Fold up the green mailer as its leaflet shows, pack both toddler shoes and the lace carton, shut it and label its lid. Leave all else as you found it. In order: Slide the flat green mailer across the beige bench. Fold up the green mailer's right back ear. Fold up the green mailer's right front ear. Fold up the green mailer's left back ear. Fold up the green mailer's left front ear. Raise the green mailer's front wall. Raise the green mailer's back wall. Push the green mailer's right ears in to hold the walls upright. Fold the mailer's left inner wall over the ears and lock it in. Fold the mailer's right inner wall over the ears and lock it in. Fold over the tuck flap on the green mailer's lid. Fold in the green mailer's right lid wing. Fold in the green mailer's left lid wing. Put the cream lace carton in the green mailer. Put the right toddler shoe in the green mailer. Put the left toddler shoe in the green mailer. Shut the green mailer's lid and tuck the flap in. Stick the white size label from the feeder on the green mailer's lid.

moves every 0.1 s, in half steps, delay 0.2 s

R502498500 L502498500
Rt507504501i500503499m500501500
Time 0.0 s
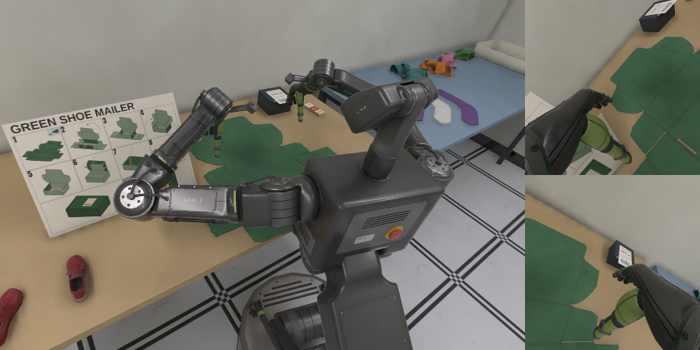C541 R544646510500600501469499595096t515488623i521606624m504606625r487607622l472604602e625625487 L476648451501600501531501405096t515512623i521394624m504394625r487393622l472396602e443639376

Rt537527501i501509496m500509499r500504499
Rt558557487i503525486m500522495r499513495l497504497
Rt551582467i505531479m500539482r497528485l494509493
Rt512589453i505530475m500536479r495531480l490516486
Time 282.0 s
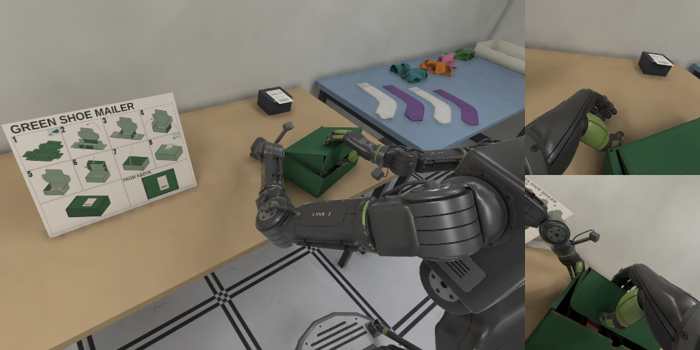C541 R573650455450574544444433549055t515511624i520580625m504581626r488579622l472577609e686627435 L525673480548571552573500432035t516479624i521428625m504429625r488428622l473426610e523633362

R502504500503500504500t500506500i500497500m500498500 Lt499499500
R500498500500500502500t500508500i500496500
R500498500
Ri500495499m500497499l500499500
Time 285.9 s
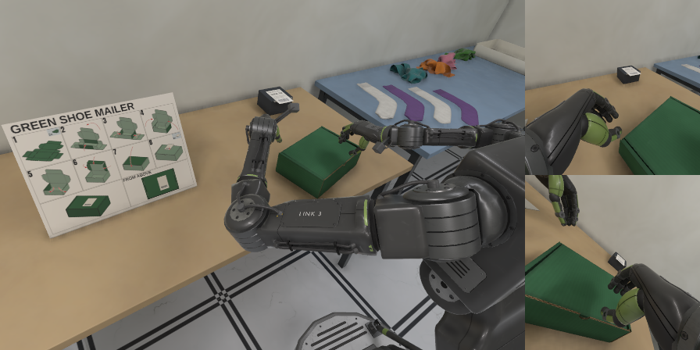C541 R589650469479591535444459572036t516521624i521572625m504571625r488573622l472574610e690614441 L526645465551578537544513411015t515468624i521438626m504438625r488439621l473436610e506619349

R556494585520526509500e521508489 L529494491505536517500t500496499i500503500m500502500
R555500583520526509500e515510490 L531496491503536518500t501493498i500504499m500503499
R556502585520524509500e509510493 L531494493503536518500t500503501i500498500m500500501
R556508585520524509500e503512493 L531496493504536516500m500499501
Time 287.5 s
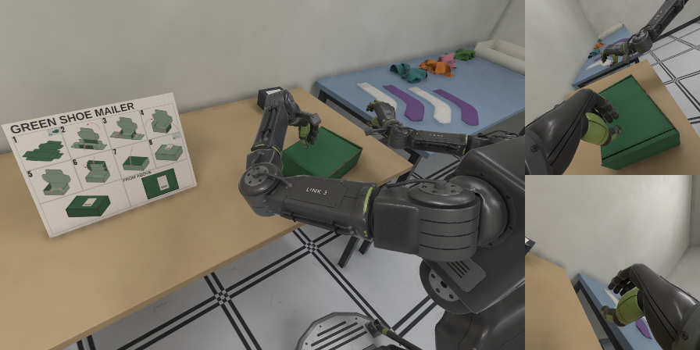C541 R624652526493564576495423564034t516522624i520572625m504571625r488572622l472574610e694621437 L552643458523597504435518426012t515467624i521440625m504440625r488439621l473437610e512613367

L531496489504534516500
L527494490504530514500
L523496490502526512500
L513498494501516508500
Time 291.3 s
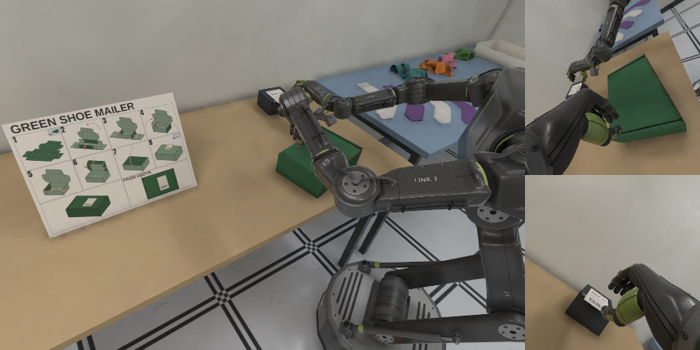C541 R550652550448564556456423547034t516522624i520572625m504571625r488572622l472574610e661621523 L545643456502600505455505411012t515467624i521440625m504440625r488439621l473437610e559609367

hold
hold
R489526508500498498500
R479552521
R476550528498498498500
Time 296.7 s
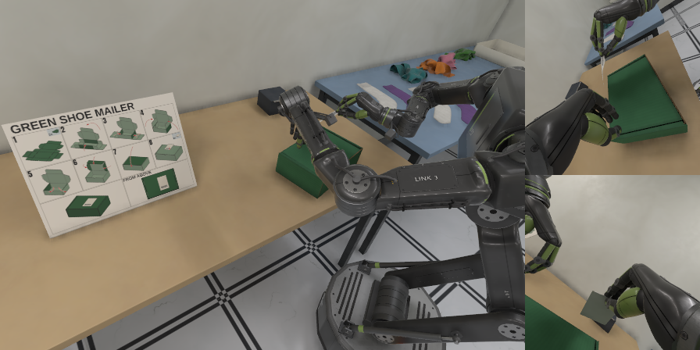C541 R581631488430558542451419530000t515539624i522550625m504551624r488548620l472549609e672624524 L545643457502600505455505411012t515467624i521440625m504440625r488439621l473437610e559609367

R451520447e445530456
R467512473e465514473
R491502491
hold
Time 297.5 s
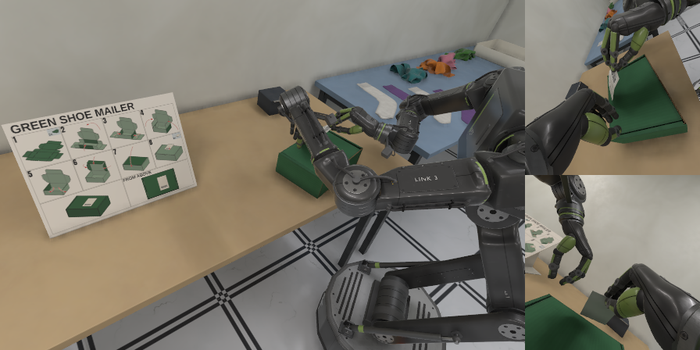C541 R573636473429557540450418528000t515539624i522550625m504551624r488548620l472549609e659634513 L545643456502600505455505411012t515467624i521440625m504440625r488439621l473437610e559609367

hold
hold
hold
R506518497491506509500
R509536495483510519500
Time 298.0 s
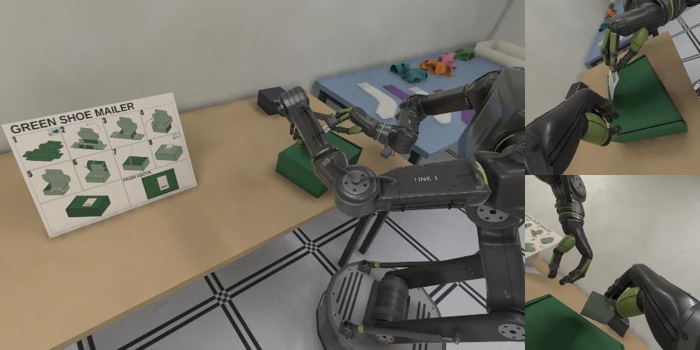C541 R573636473429558540450418528000t515539624i522550625m504551624r488548620l472549609e659634513 L545643456502600505455505411012t515467624i521440625m504440625r488439621l473437610e559609367

R515546490484508517500
R516544485491504509500 L507500503
R518544483e510516484 L527510528
R520544485498500500500e508512489 L549522553
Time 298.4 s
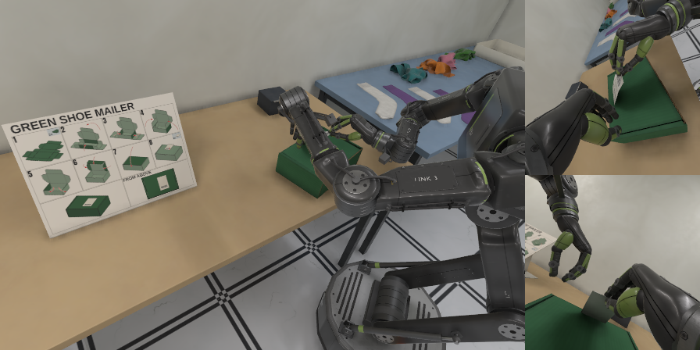C541 R574642472426554539459417538000t515539624i522550625m504551624r488548621l472549609e661639509 L545643456502600505455505411012t515467624i521440625m504440625r488439621l473437610e559609367

R518542487 L561528568
R515536490 L563528567500498500500
R509518493 L555528556
L543526544
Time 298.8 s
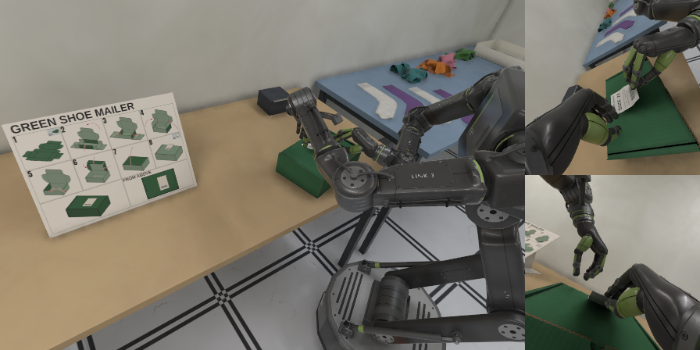C541 R578652469425554538461417540000t515539624i522550625m504551624r488548621l472549609e664642506 L553647466503600504455505411012t515467624i521440625m504440625r488439621l473437610e561612374

R502500498 L533526533
L526526526
L516524514
L507522503
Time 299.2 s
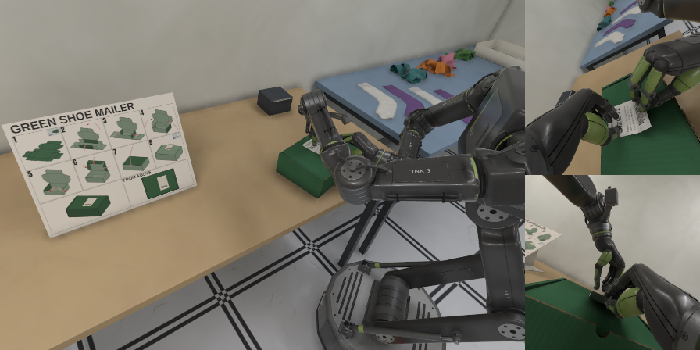C541 R578655468425554538461417540000t515539624i522550625m504551624r488548621l472549609e665643505 L563654477503600504456505410012t515467624i521440625m504440625r488439621l473437610e565615382

L502514498
Rt503511496i498492497m500494497
Lt499500500
R502496498
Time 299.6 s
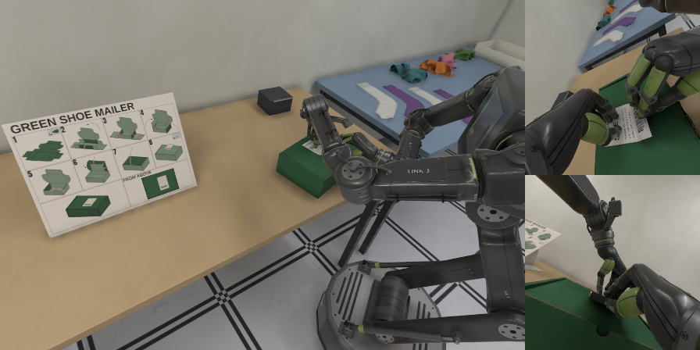C541 R578655468425554538460417540000t515539624i522550625m504551624r488548621l472549609e665643505 L564658479503600504456505410012t516467624i521440625m504440625r488439621l473437610e566617384

Rt502509497i500494498m500496498
R502496498t501503499i500499499m500499499
Rt500499500i500502500m500502500r500501500l500501500
Rt500497500i500506501m500504500r500504500l500504500
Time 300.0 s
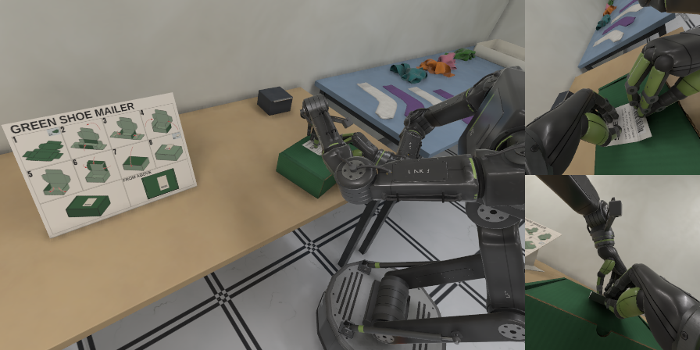C541 R578655468425554538460417540000t515538624i520549625m504550624r488548621l472549609e665643505 L564658479503600504456505410012t516467624i521440625m504440625r488439621l473437610e566617384

Rt500496500i500509502m500506501r500506500l500505500
Rt501487499i500520500m500515501r500514501l500520500
Rt501485500i500518501r500511500
Rt501486500m500510501r500510500l501513500 Lt498499501
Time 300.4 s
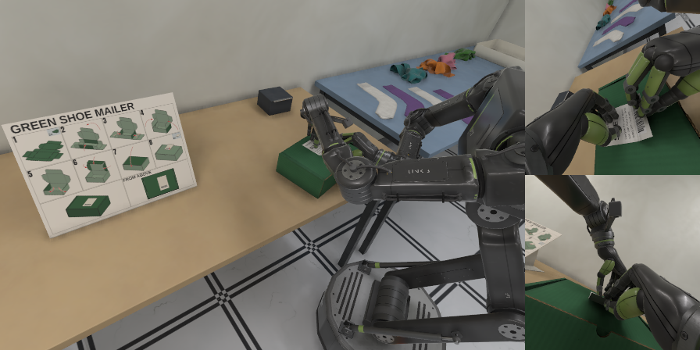C541 R578655468425554538460417540003t514534624i520550625m504553624r488552621l472552609e665643505 L565658479502600504456505410012t515467624i521440625m504440625r488439621l473437610e566617384

Rt501492499i501505499r500507500
Rl500501500
Rm500501500
Rt501499500
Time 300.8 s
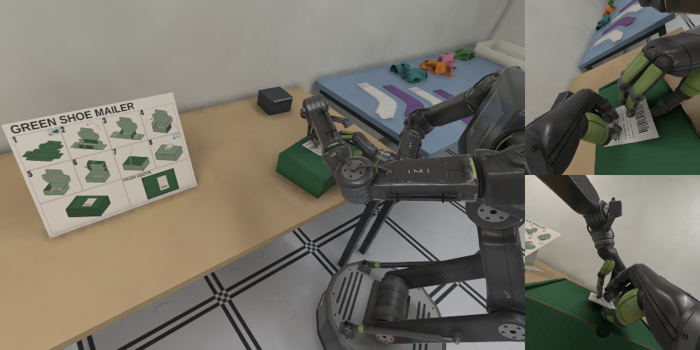C541 R578655468425554538461417540032t514520624i520567626m504566625r488565621l473569610e665643505 L565658479503600504456505410012t515467625i521440625m504440625r488439621l473437610e566617384

Rt501502501
Rt500504501 Lt498500499
Rt500505501
Rt499506500
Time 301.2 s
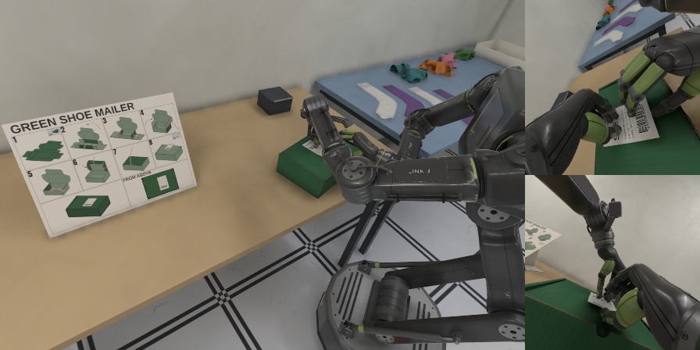C541 R579655468425554538460417540034t515518623i521568625m504567625r488567621l472570610e665643505 L565658479502600504456505410011t515466625i521440625m504440625r488439621l473437610e566617384

hold
R507498495t500503500
R520496483
R532492471
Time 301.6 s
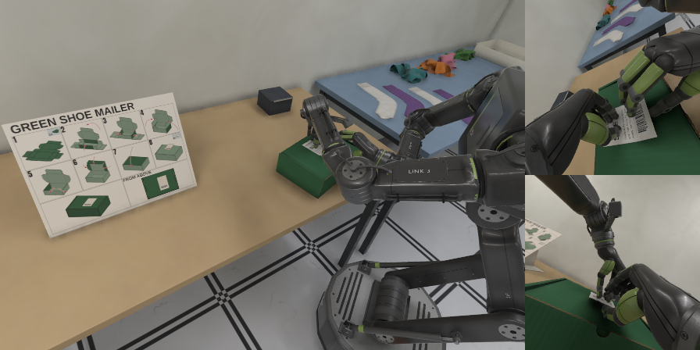C541 R578655468425554538460417540028t515525624i521568625m504567625r488567621l472570610e665643505 L565658479503600504456505410012t515467624i521440625m504440625r488439621l473437610e566617384

R543488463
R557488461e536526472
R573488460e565536464
R580488465e576532466 L502500498
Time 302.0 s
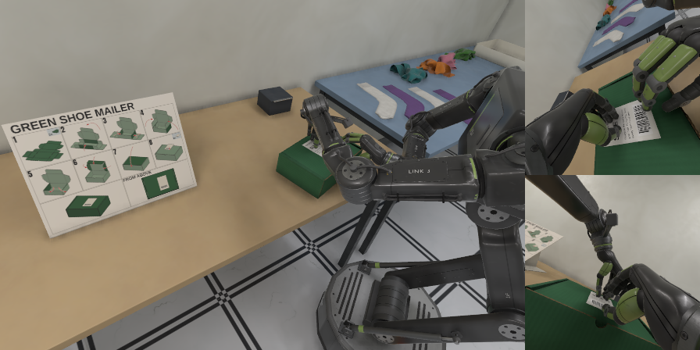C541 R585654463425554538460417540027t515526624i521568625m504567625r488567621l472570610e667646502 L565658479503600504456505410012t515467624i521440625m504440625r488439621l473437610e566617384

R575488476e573520477 L502486498
R553490488e551508488 L509476491t499500500
R525496494 L523474478502500500500t501500500
L530488469
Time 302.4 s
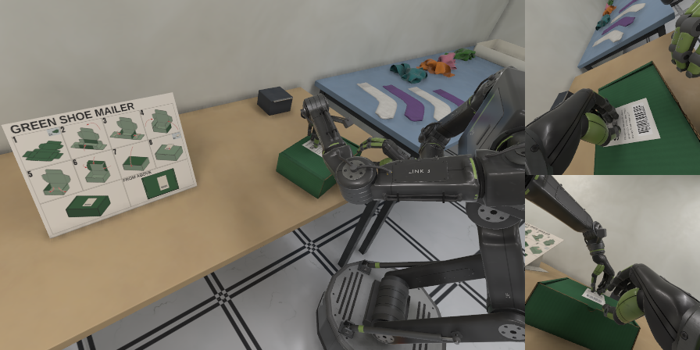C541 R601651456425554538460417540027t515526624i521568625m504567625r488567621l472570610e682652496 L565657479503600504456505410011t513466624i521440625m504440625r488439621l473437610e566617384

L530508471e495508468
L521520481t501500500
R500498500 L511524490
L504518497
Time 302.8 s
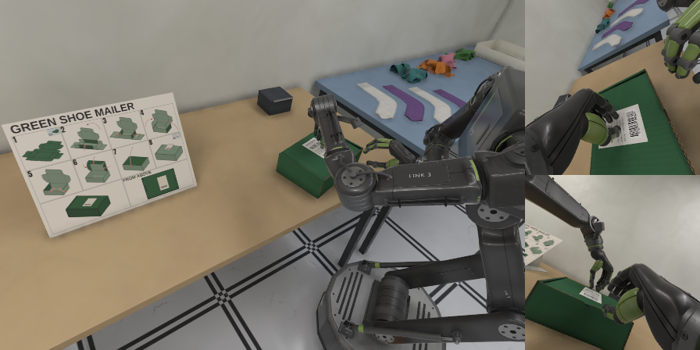C541 R604651455425554538460417540027t515526624i521568625m504567625r488567621l472570610e685652495 L570655474502600505456505410011t514466624i521440625m504440625r488439621l473437610e565618378

hold
L502496500
L502482498
L509472493
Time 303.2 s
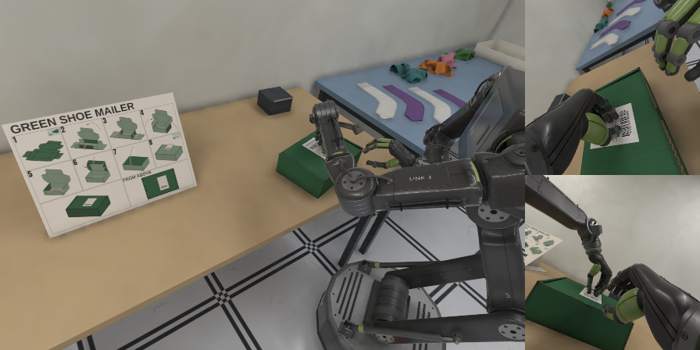C541 R604651455425554538460417540027t515526624i521568625m504567625r488567621l472570610e684652495 L571658473503600505456505410012t515467624i521440625m504440625r488439621l473437610e565619377

L523472478
L532486471
L532506471
L523520480
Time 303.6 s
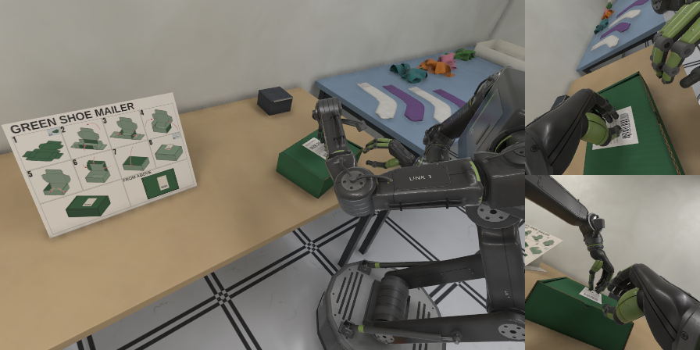C541 R604651455425554538460417540027t515526624i521568625m504567625r488567621l472570610e684652495 L574654471503600505456505411011t515466624i521440625m504440625r488439621l473437610e564618375

L513526490
L504520497
hold
hold
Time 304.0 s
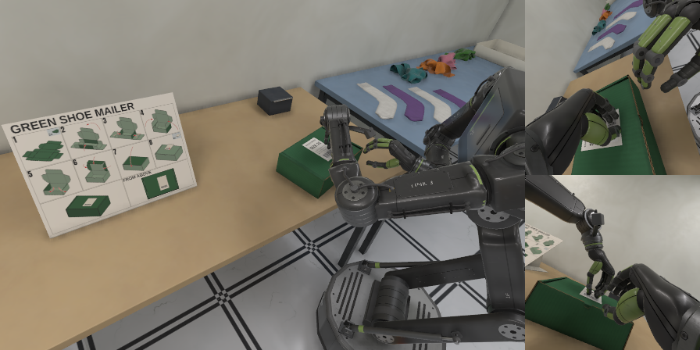C541 R604651455425554538460417540027t515526624i521568625m504567625r488567621l472570610e684652495 L578658467503600505456505411011t515466624i521440625m504440625r488439621l473437610e565621370

hold
L502504500
L502506500
L502508498
Lt500500501
hold
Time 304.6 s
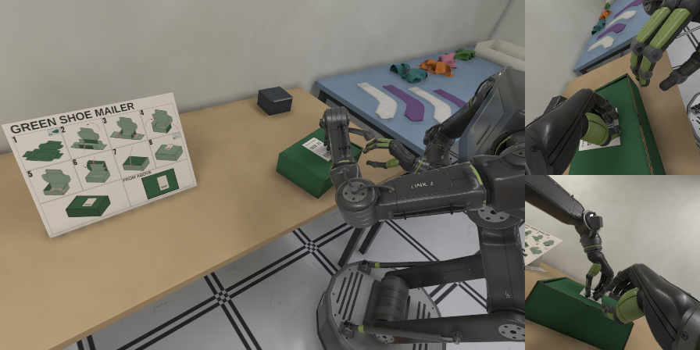C541 R604651455425554538460417540027t515526624i521568625m504567625r488567621l472570610e684652495 L578659467503600505456505410012t515467624i521440625m504440625r488439621l473437610e565621370

Lt500501501
L502508500
hold
Rt500494500i500506500m500507500r499507500l500507500 L502504500t500507500i500494500m500495500r500495500l500495500
Rt500483500i500517500m500517500r500517500l501515500 L500486500t500522500i500482501m500485500r500483500l500488500
Rr500516500 L499464496t500533498i500477500m500479500r500477500l500480500
Rr500511500 L493438481t500523499i500482500m500481500l499482499
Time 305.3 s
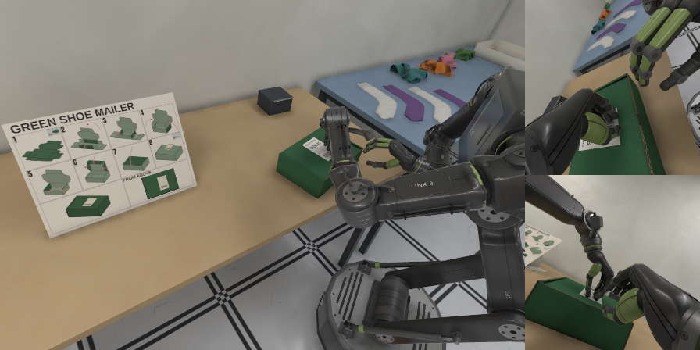C541 R604651455425554538460417540033t515523624i521571625m504571625r488571621l472573610e684652495 L578659467502600504456505410016t515468624i521437625m504437625r488437621l473434610e565621371

Ri500503500l500504499 L486428460t500508499l500488499
L476444433t500498500
L467466414
L463478403e494480408
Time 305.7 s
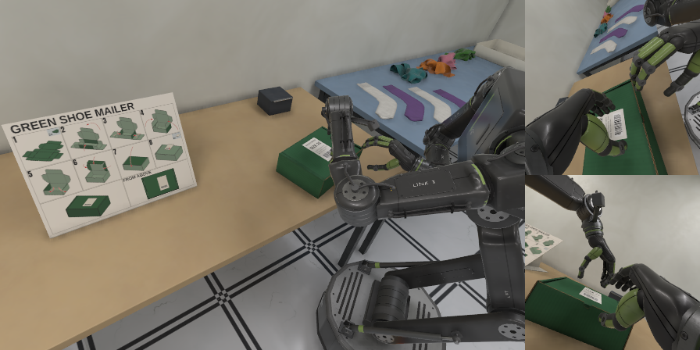C541 R604651455425554538460417540060t515509624i521584625m504584625r488585621l473586609e684652495 L576646461502600505456505411062t515494624i521416625m504416625r488416621l472414609e562617367

L463480403
L463478405
L463480406
L467482416
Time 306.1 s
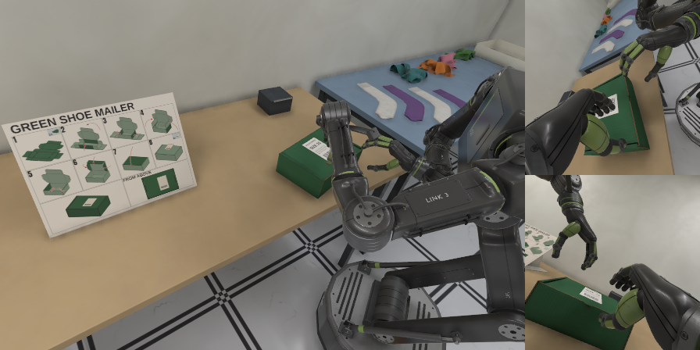C541 R604651455425554538460417540060t515509624i521584625m504584625r488585621l473587609e684652495 L568642440502600505456506411061t515492624i521416625m504416625r488415621l473413609e561613348

L475486431
L488490461
hold
hold
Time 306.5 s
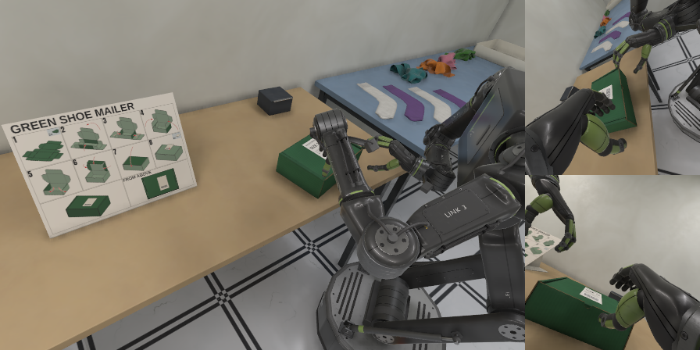C541 R604651455425554538460417540060t515509624i521584625m504584625r488585621l473587609e684652495 L561638424503600505456506411061t515492624i521416625m504416625r488415621l473413609e564609332

hold
hold
hold
L502498502
